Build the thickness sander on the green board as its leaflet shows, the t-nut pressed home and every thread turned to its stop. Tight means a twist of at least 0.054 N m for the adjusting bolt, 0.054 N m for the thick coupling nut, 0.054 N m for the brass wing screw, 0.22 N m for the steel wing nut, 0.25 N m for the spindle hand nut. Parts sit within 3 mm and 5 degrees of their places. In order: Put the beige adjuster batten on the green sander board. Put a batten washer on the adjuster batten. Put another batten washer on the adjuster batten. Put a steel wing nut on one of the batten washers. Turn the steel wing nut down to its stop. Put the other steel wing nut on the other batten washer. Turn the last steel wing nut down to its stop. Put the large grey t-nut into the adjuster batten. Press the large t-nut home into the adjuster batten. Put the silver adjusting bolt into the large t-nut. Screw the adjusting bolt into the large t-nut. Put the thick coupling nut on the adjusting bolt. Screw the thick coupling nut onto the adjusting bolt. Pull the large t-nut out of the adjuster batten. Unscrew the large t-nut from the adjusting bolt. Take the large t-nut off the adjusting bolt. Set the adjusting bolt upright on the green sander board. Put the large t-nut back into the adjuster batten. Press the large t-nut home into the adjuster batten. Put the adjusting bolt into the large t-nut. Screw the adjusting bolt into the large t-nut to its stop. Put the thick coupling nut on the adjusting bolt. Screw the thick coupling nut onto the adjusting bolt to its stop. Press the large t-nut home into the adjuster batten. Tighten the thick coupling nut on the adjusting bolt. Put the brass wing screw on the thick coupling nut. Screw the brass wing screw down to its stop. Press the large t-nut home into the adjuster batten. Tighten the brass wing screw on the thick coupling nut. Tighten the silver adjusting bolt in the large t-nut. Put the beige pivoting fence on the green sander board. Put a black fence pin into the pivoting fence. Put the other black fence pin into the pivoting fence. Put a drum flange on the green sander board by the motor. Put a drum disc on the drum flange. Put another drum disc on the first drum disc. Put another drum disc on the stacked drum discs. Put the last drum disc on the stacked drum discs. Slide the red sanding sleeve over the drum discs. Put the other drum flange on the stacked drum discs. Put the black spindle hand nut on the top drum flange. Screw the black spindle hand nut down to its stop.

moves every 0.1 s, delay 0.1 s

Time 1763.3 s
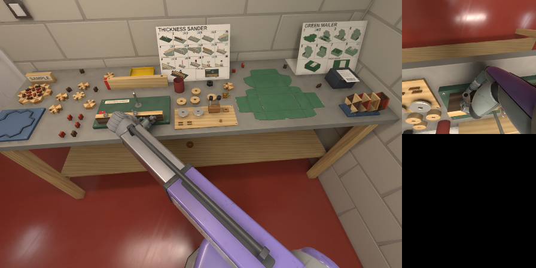C552 R436670402553526581459591497005t515530622i516563622m506536587r491532578l482532570e436628347

R501498500499500512500t501506498i501493499m501498496r500499496l501499496
R503496500497500531500m501498496
R505494500496500546500t501507498m500498496r500499496l502499496
R507495500496499551500m500498496r500499496l501500496
R507496500496499551500t501506498i501496499m500499496r500499496l501500497
